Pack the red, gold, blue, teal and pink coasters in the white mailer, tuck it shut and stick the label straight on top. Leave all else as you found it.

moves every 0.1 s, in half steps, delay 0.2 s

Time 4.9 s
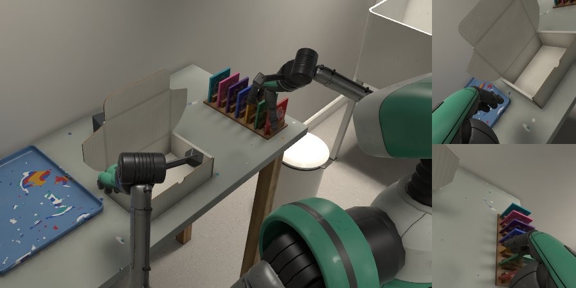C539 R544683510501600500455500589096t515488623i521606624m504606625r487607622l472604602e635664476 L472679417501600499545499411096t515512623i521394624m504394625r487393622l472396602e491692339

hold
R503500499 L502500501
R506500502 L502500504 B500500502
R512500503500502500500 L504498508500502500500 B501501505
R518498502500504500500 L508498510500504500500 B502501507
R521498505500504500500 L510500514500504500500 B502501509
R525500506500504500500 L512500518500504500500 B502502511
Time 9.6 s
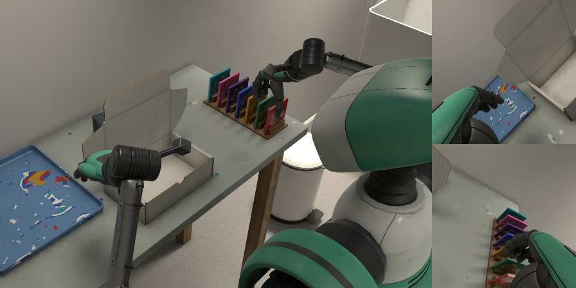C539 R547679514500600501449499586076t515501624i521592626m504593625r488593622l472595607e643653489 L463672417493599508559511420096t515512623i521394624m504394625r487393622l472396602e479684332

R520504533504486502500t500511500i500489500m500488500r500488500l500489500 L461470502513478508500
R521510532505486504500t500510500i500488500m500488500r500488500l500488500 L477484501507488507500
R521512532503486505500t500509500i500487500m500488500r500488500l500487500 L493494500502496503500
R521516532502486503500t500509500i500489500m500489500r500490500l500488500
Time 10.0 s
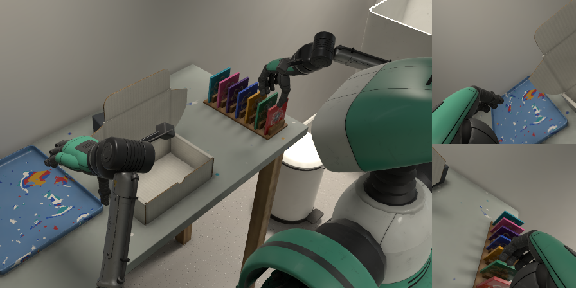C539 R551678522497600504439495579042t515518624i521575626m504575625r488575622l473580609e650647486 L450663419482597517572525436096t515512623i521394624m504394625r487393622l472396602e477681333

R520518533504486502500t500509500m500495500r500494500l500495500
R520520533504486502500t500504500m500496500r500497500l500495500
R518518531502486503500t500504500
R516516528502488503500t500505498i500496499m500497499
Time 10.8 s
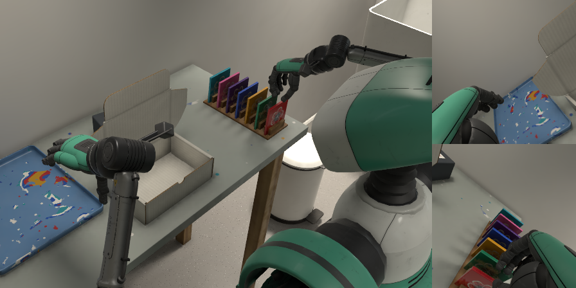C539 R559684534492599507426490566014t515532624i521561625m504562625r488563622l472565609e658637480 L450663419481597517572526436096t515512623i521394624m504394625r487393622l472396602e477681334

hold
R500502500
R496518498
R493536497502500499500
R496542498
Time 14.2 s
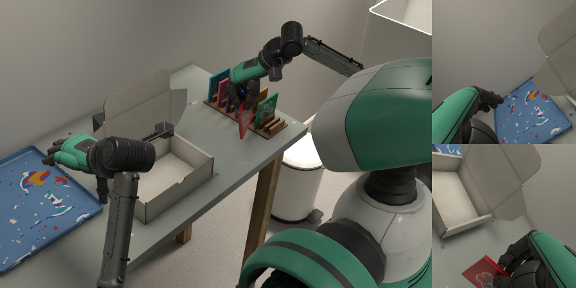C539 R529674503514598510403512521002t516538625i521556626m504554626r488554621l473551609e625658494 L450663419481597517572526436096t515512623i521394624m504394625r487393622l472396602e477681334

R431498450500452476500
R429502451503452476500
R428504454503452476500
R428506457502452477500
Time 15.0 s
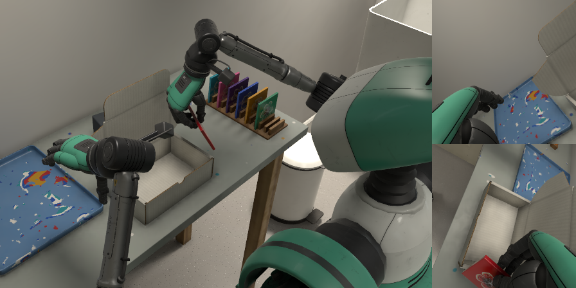C539 R500674484535588531423546456002t516538625i521556626m504554626r488554621l473551609e579653488 L450663419481597517572526436096t515512623i521394624m504394625r487393622l472396602e477681334

R455504472500470486500e444456456
R477500487501484494500e469476475
R492500496502494499500e490492492
hold
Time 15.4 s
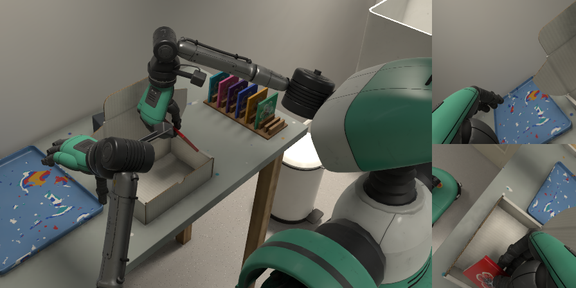C539 R488675477537583541444556438002t516538625i521555625m503554626r487554621l473551609e562645476 L450663418481597517572526436096t515512623i521394624m504394625r487393622l472396602e477681333

hold
hold
hold
R502498499
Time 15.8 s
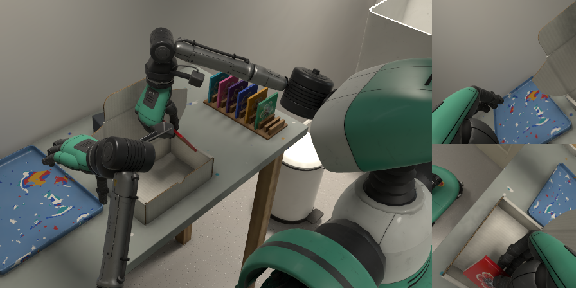C539 R488675477537583542445556438002t516538625i521555625m503554626r487554621l473551609e560644475 L450663419481597517572526436096t515512623i521394624m504394625r487393622l472396602e477681334

R502496499
R502498499
Rt499518493r501499500
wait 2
R500518500e505502504
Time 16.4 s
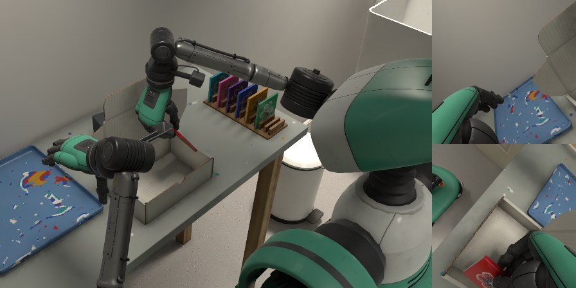C539 R488675477537583542445556438002t515538625i521555625m503554626r488554621l473551609e561644476 L450663419481597517572526436096t515512623i521394624m504394625r487393622l472396602e477681334

R500540500e510506508
R501560502e510520508
R501570502m502492495e509530506
R502570499
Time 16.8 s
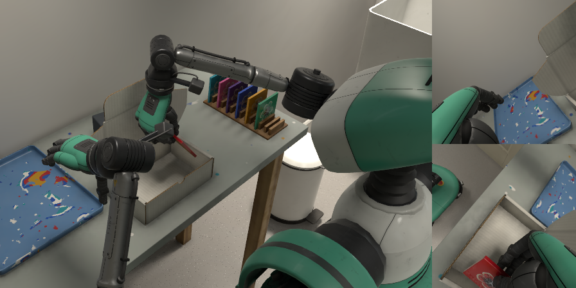C539 R488681477537583542445556438002t515538625i521555625m503554626r488553621l473551609e561644476 L450663418481597517572526436096t515512623i521394624m504394625r487393622l472396602e477681334

R500558500
R501542502
R501528502
hold
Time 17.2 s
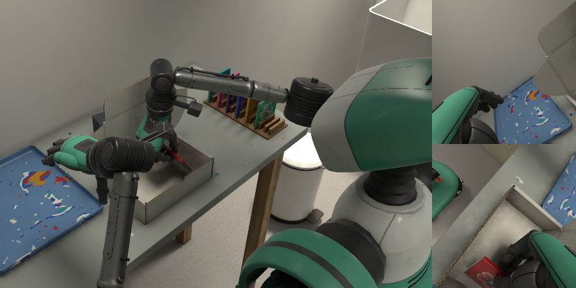C539 R488695477537583542445556438002t515538625i521555625m505554625r488553621l473551609e563651477 L450663419481597517572526436096t515512623i521394624m504394625r487393622l472396602e477681334

R502502499
hold
hold
R494508494t499514495i499493497m500494497
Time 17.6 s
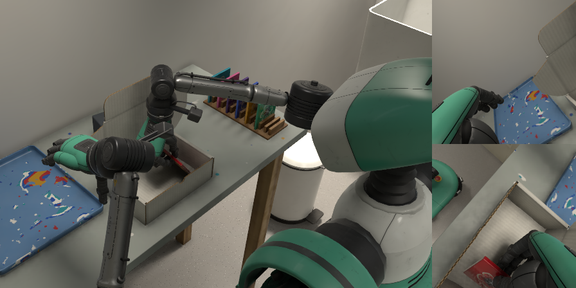C539 R488697477537583542445556438002t515538625i521555625m505554625r488553621l473551609e563652477 L450663419481597517572526436096t515512623i521394624m504394625r487393622l472396602e477681334

R488520486t500505498i500498499m500498499
R483532478t500499500i500501500m500501500r500501500l500501500
R481540475t500499500i500502500m500501500r500501500l500502500
R482542481t500499500i500502500m500501500r500501500
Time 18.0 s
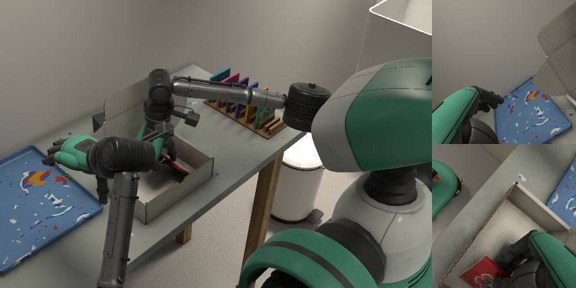C539 R487700475537583542445556438004t515537625i521555625m505554625r488554622l473551609e562653476 L450663419481597517572526436096t515512623i521394624m504394625r487393622l472396602e477681334

R486538483t500499500i500502500m500502500r500502499l500502500
R486528483t500496499i500505500m500505499r500505500l500507500
R486512483i500506500m500506499r500506499l500508500
R488484486m499506500l500507500
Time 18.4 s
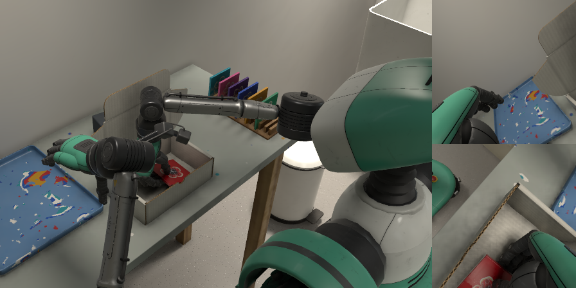C539 R483708472538582542445557438010t515533625i521559625m505557626r488558622l473554609e559656471 L450663418481597517572526436096t515512623i521394624m504394625r487393622l472396602e477681334

R496454493499504503500t500500499i500501500m499504500l500505500
R512432504499516510500t500501500i500498500m499501500r500499500
R530424516499532517500m500498500r500499500e551480558
R544426526497542521500
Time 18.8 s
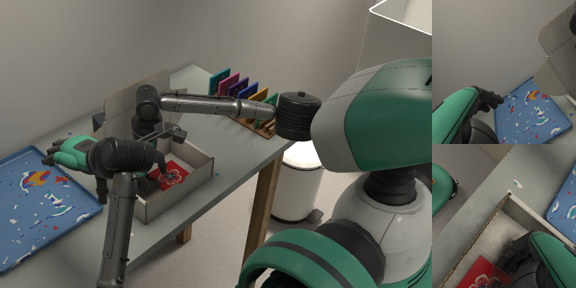C539 R481704469537583541443555439019t515530624i521564625m504565625r488564621l473563609e557655470 L450663418481597517572526436096t515512623i521394624m504394625r487393622l472396602e477681334

R549432530497546524500
R553442539497548524500
R556452551497550524500
R564466570497550524500
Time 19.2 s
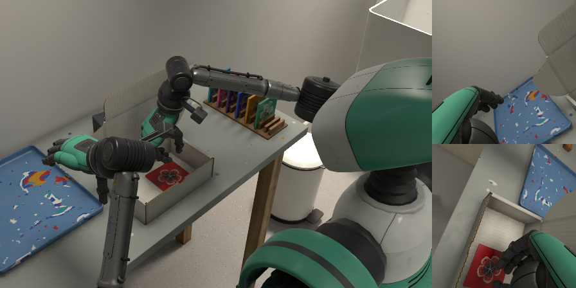C539 R490689474533590529419543460016t515531624i521562625m504562625r488563621l473564609e570653483 L450663419481597517572526436096t515512623i521394624m504394625r487393622l472396602e477681333

R573476588498550523500
R577482597498548523500e618502532
R580486601497548524500e619498523
R581488602497548524500
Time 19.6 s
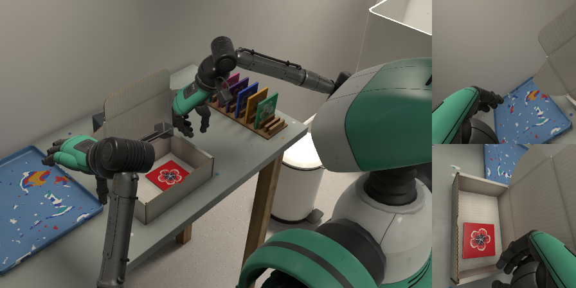C539 R504682489525595517404526493016t515531624i521562625m504562625r488563621l473564609e591654492 L450663419481597517572526436096t515512623i521394624m504394625r487393622l472396602e477681333

R582490604498548523500
R580492605498546523500
R580498608498544523500
R576502610500542522500
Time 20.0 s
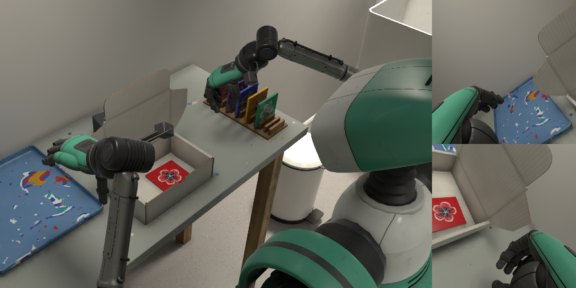C539 R521680511511599509404509527016t515531624i521562625m504562625r488563621l473564609e616654496 L450663419481597517572526436096t515512623i521394624m504394625r487393622l472396602e477681334

R574506610501540519500
R572512608499538517500e560482482
R566522598499534517500e551482483
R544544562501522512500
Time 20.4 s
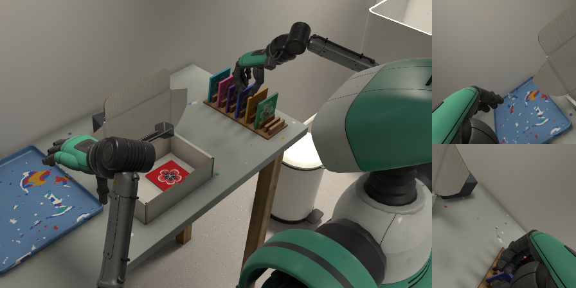C539 R537681534498600507417495555016t515531624i521562625m504562625r488563621l473564609e635652492 L450663419481597517572526436096t515512623i521394624m504394625r487393622l472396602e477681334

R519562525
R503554508500502500500
R498538501
R499518498
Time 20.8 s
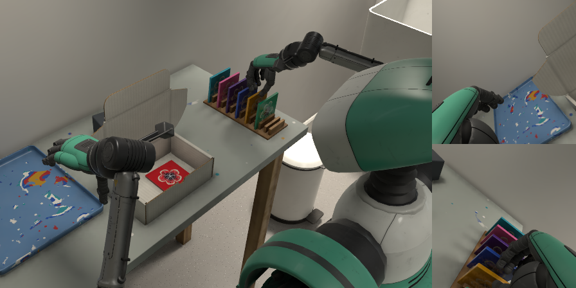C539 R544689545492599507425489566016t515531624i521562625m504562625r488563621l473564609e642650490 L450663419481597517572526436096t515512623i521394624m504394625r487393622l472396602e477681334

hold
hold
hold
Rt500503500i500497500m500498501r500498500l500498500
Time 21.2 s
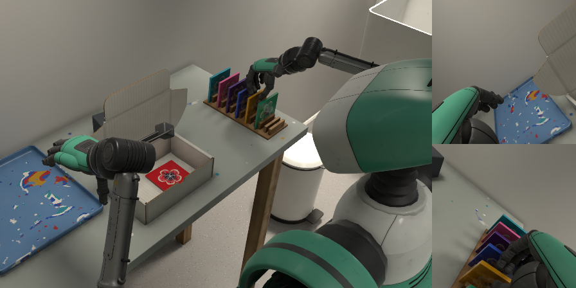C539 R544692546491599508426488566016t515531624i521562625m504562625r488563621l473564609e643651489 L450662418481597517572526436096t515512623i521394624m504394625r487393622l472396602e477681334

R501514497t500505500i500495500m500496501r500495500l500496500
Rt500505500i500495500m500496500l500496500
Rt500505500i500494500m500495500r500495500l500496500
Rt500505500i500494500m500495500r500495500l500496500
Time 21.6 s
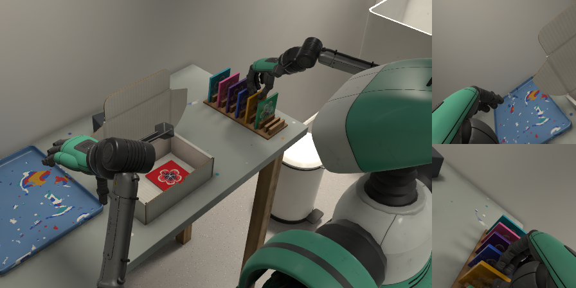C539 R544692546491599509426488566010t515535625i521558626m504560626r488560622l473561609e643651489 L450663418481597517572526436096t515512623i521394624m504394625r487393622l472396602e477681334

Rt500500499i500497500m500495500r500495500l500496500
Rt500500499i500500499r500499500l500495500
Rt501510497i499495498m500499499r500499500l500494500
Rt502518495i499492497m500499498
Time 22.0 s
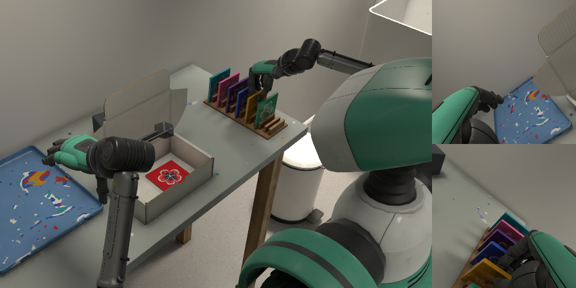C539 R544694546492599507426490566005t515535625i521555626m504555626r488555622l473556609e643651489 L450663419481597517572526436096t515512623i521394624m504394625r487393622l472396602e477681334

Rt502521493i499490497m500497498r500497499l500499500
R500496500l501498499
R500480500
R495458496
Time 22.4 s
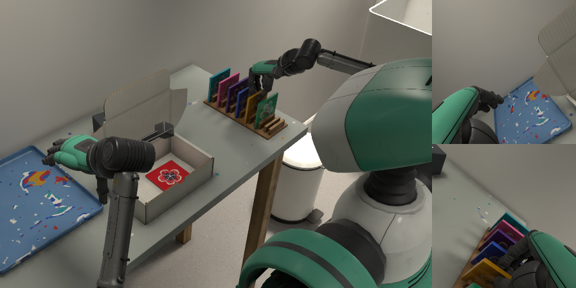C539 R544694545493599507425490566003t515537625i521554626m504555625r487555622l472554610e642651489 L450663419481597517572526436096t515512623i521394624m504394625r487393622l472396602e477681334

R477444472502496499500r501497499
R454440446501490497500
R436446423502484492500 L499500498
R428458406500476486500i499489495
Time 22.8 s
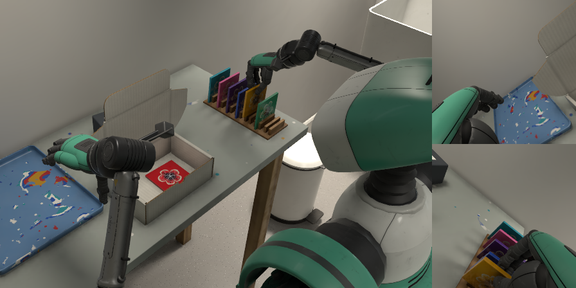C539 R541686542493599507424490564002t515537625i521555626m504554625r488554622l473552609e641651490 L450663419481597517572526436096t515512623i521394624m504394625r487393622l472396602e477681334

R434466402501464480500
R446470406502456477500e438498515
R455474412500452476500
R459478417500452476500
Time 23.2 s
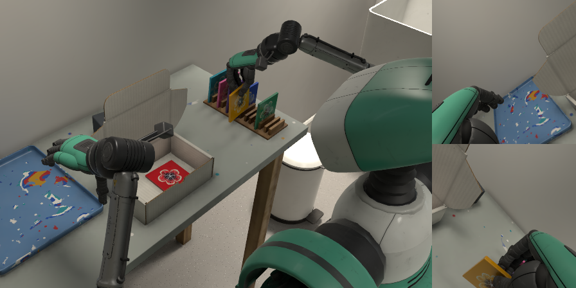C539 R527677523503600508411499546002t515538624i520555626m504554625r488553622l473552609e629653494 L450663419481597517572526436096t515512623i521394624m504394625r487393622l472396602e477681334

R456486424500452476500
R449492428502452474500
R444496431502452474500
R441498434500452476500
